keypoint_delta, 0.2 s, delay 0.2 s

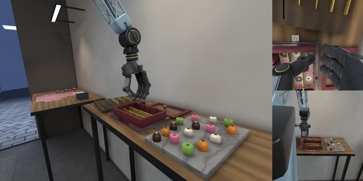R -3 150 672, 7 100 5, 82 -9 56, 15, tips 0 -20 176, 30 18 178, 0 18 178, -30 18 178. Camera 232, -1 18 98, 100 6 0

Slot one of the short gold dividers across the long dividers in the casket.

R485500607494500498504500498t500500500i500500500m500501500r500499500
